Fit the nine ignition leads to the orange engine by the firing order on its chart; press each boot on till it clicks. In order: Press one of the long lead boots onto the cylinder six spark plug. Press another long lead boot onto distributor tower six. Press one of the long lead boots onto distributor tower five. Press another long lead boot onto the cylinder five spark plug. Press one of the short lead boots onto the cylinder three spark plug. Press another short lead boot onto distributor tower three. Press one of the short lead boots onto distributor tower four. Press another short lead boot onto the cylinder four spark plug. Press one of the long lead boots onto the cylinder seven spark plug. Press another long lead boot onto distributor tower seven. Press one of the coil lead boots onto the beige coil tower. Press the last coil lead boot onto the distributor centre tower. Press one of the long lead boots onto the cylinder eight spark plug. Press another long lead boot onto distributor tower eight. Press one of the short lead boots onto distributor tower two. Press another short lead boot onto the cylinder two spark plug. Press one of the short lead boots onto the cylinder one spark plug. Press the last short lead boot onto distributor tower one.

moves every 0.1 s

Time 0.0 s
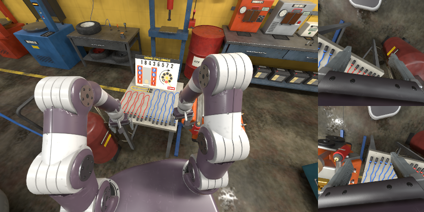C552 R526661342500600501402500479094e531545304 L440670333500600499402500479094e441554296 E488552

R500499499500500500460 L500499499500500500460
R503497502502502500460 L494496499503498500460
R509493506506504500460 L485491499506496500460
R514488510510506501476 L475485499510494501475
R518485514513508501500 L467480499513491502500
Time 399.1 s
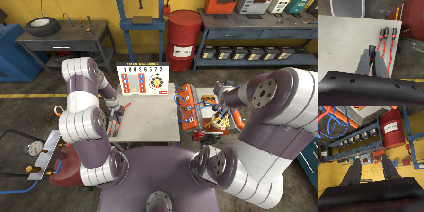C558 R581625361532552580407500537050e547541274 L426689337497598482401499511015e434568320 E500557

R466504503499491501500 L502455522517508500500
R466504503500490501500 L503455521517508500500
R467504502500490501500 L503455520517509501500
R467503502500490501500 L503454519517509502500
R467504502499490500500 L503453518518509502500
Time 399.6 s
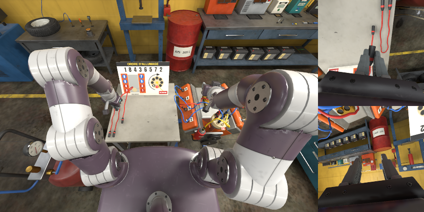C558 R564627363518553583402500521050e545541274 L427665349495599515404491526015e439550303 E500557

R466504502499490500500 L503452518517509503500
R466504501499491501500 L504451517517509504500
R466504501500491501500 L504451515517508505500
R467504502500490500500 L504451514517508506500
R467504502499490500500 L504449514517508506500
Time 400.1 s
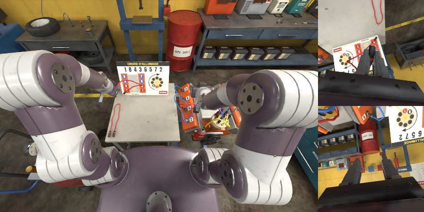C558 R544630365503554584400501503050e542542276 L429637359491587548411471536015e443539283 E500557

R468504502499490501500 L504449513517507506500
R470503501500491501500 L505449512517507506500
R474502501500492500500 L505448512517507507500
R480502501500494500500 L505448511517507507500
R486502500500496501500e498501502 L506449511517506507500e504494476
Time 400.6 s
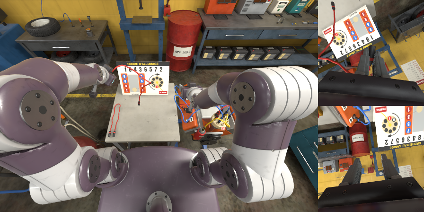C558 R531632366492554583400500490050e540543279 L431610366489567574421449535015e447535266 E500557

R492500500500497501500 L505457509514504506500e503498481
R497499500e499492513 L504467507511503505500e503503484
L504472506510503504500
R500500500 L504470507510503504500
L504462508513504505500
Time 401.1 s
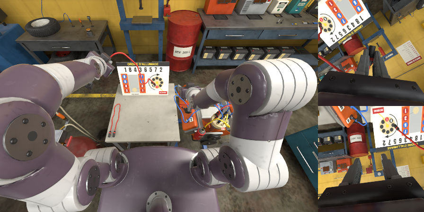C558 R530632366490555583401500488050e539541282 L433592370489549586429436528015e448535257 E500557

L505454508515504506500
L505458506514504506500
L503469504510503505500
L502484503506501502500
L501495501
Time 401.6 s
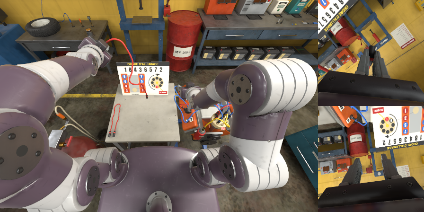C558 R530632366490554583401500488050e539541283 L435577373490532594435426518015e448535254 E500557

hold
hold
hold
hold
hold
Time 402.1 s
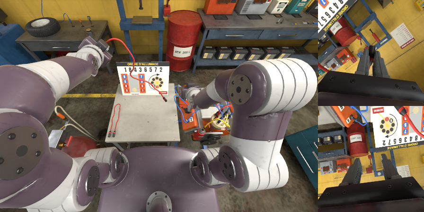C558 R530632366490554583401500488050e539541283 L435577373490532594435426518015e448535254 E500557

hold
hold
hold
L500499499
hold
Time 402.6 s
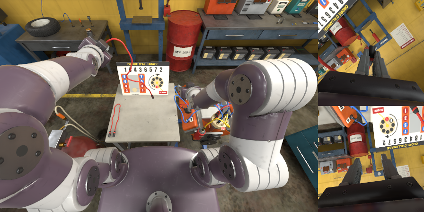C558 R530632366490554583401500488050e539541282 L435577373490532594435426518015e448535254 E500557

hold
hold
hold
hold
hold
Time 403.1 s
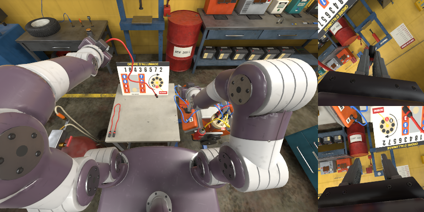C558 R530632366490554583401500488050e539541282 L434577373490532594435426518015e448535254 E500557

hold
hold
hold
hold
hold
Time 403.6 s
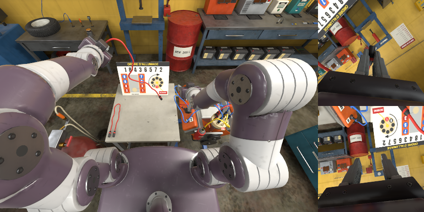C558 R530632366490554583401500488050e539541282 L435577373490532594435426518015e448535254 E500557

hold
hold
hold
hold
hold
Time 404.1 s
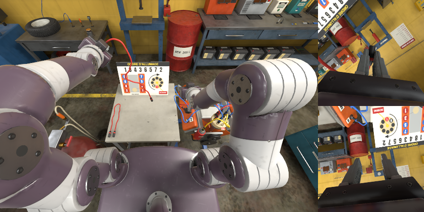C558 R530632366490554583401500488050e539541282 L434577373490532594435426518015e448535254 E500557

hold
hold
hold
hold
hold
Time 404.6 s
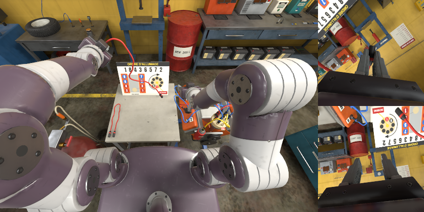C558 R530632366490554583401500488050e539541282 L434577373490532594435426518015e448535254 E500557

hold
hold
hold
hold
hold
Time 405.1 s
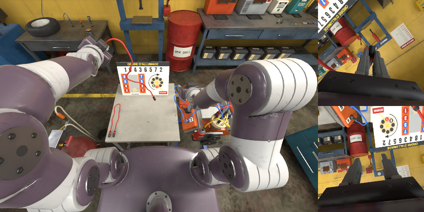C558 R530632366490554583401500488050e539541282 L434577373490532594435426518015e448535254 E500557

hold
hold
hold
hold
hold
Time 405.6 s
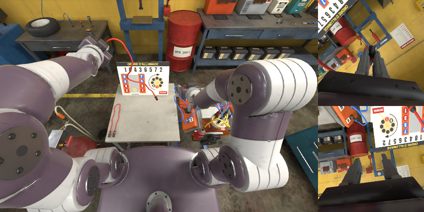C558 R530632366490554583401500488050e539541282 L434577373490532594435426518015e448535254 E500557

hold
hold
hold
hold
hold
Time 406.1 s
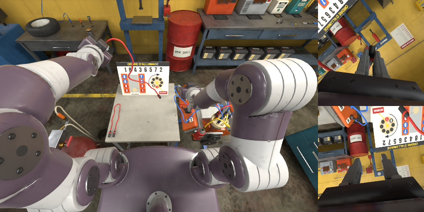C558 R530632366490554583401500488050e539541282 L434577373490532594435426518015e448535254 E500557

hold
hold
hold
hold
hold
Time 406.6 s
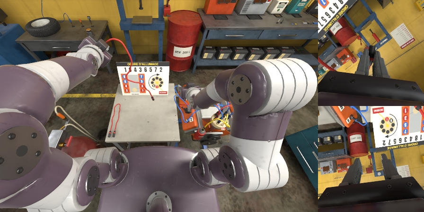C558 R530632366490554583401500488050e539541282 L434577373490532594435426518015e448535254 E500557

hold
hold
hold
hold
hold
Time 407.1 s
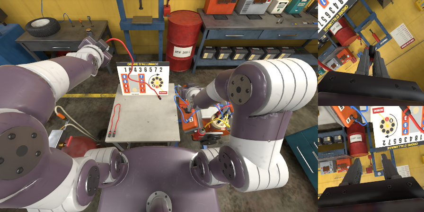C558 R530632366490554583401500488050e539541282 L434577373490532594435426518015e448535254 E500557

hold
hold
hold
hold
hold
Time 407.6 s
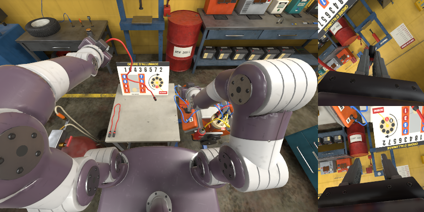C558 R530632366490554583401500488050e539541282 L434577373490532594435426518015e448535254 E500557

hold
hold
hold
hold
hold
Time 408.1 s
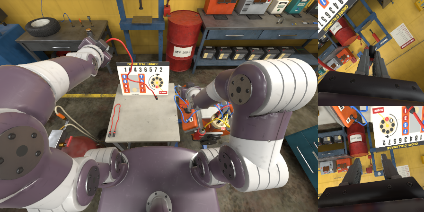C558 R530632366490554583401500488050e539541282 L434577373490532594435426518015e448535254 E500557

hold
hold
hold
hold
hold
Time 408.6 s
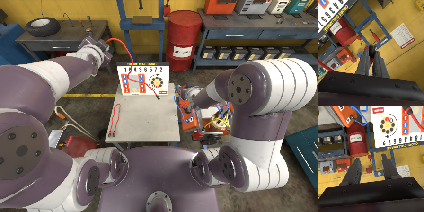C558 R530632366490554583401500488050e539541282 L434577373490532594435426518015e448535254 E500557

hold
hold
hold
hold
hold
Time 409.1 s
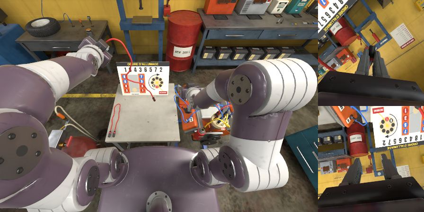C558 R530632366490554583401500488050e539541282 L434577373490532594435426518015e448535254 E500557

hold
hold
hold
hold
hold
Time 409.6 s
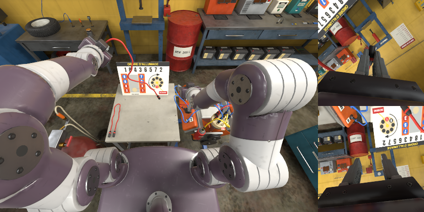C558 R530632366490554583401500488050e539541282 L434577373490532594435426518015e448535254 E500557

hold
hold
hold
hold
hold
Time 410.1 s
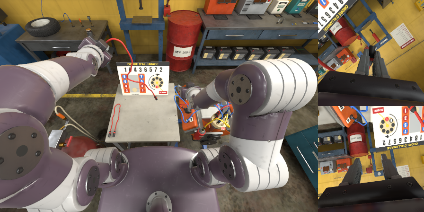C558 R530632366490554583401500488050e539541282 L434577373490532594435426518015e448535254 E500557

hold
hold
hold
hold
hold
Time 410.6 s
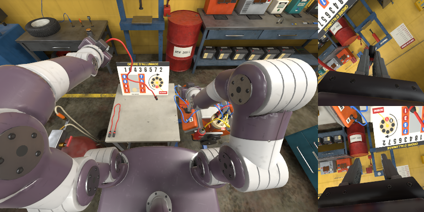C558 R530632366490554583401500488050e539541282 L434577373490532594435426518015e448535254 E500557

hold
hold
hold
hold
hold
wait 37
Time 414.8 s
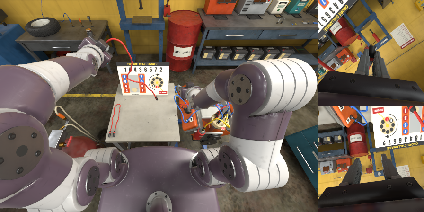C558 R530632366490554583401500488050e539541282 L434577373490532594435426518015e448535254 E500557

hold
hold
hold
R488509499498498497500
R475519499496495494500
R464527499495492492500
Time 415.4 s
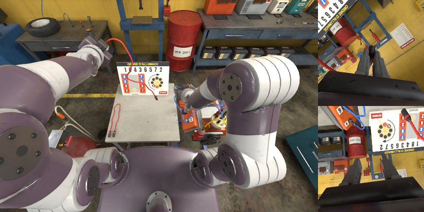C558 R523637366489558581401505484050e537543286 L434577373489532594435426518015e448535254 E500557

R457531500495491490500
R455534499495490489500
R455534498495490489500 L501499500500501500500
R455533498495490489500 L501499499
R457532498496491489500
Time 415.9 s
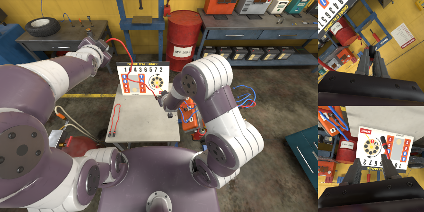C558 R499656366490567573408522467050e521552299 L434577373490532594435426519015e448535253 E500557

R464526498497492491500
R474519498498494494500
R486510498499497497500
hold
R501499499500499500500
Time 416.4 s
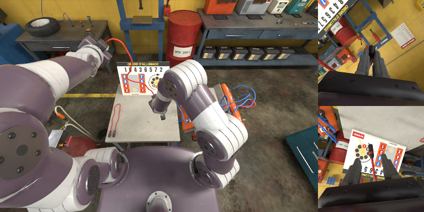C558 R490663365491570571413529460050e511559303 L434577373490532594435426519015e449535253 E500557

R502499499
hold
L501499499
R500499499
hold
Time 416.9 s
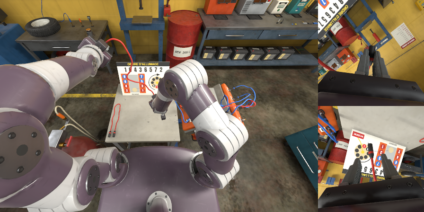C558 R490663365490570571413529460050e511559303 L435577373490532594435426519015e448535253 E500557

hold
hold
hold
hold
hold
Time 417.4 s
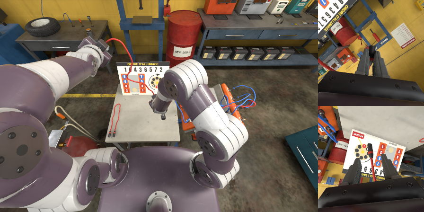C558 R490663365490570571413529460050e511559303 L435577373490532594435426519015e448535254 E500557

R501508507
R501517515
R501521519
R500519518
R499515514
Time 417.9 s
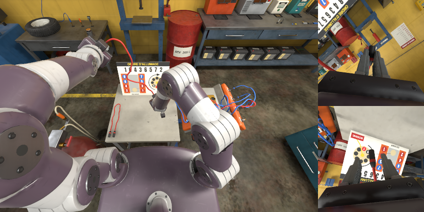C558 R490671373491570571413529460050e510566310 L434577373490532594435426519015e448535253 E500557

R499511510
R500505505
R501501501
hold
hold
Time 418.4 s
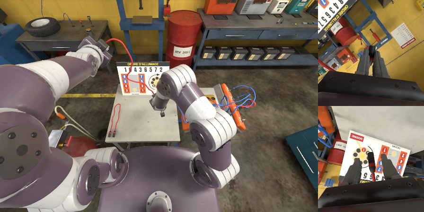C558 R489674376490570571413529460050e509570312 L435577373490532594435426519015e448535254 E500557

R500499499
R500499499500500500460
R500499499500500500460
R501499499500500500460
R501499499500500500484
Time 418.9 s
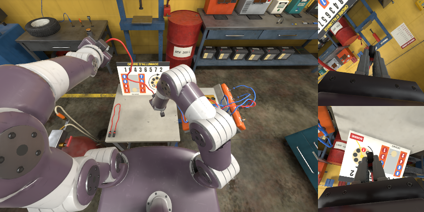C558 R489674376490570571413529460015e509570312 L435577373490532594435426519015e448535253 E500557

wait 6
R502499498
hold
hold
hold
hold
hold
R507490497500500503500 L505507497498499496500
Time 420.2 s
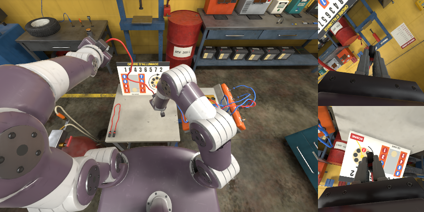C558 R490674376491570571413529460015e509570312 L435577373490532594435426519015e448535253 E500557

R515480495499500506500 L509516496495498491500e499497504
R524471493497501508500 L514523495493498487500
R528466492496502510500 L517528494491498485500
R530465491494503509500 L517530494490497485500
R530465490492503508500 L517530494489496485500
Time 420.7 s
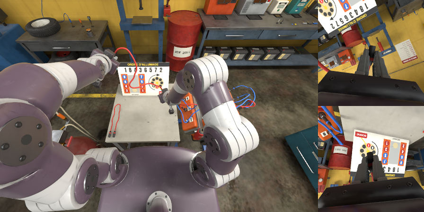C558 R501660373482572567409514460015e523557306 L440590371495546588420445524015e448535257 E500557

R530466491489505504500 L516531494489496485500
R530468491486508501500 L516531494489495485500
R530469491486510499500 L517531494489495486500
R530470491486510498500 L517531494489494486500
R529469491486510498500 L517531493488493487500
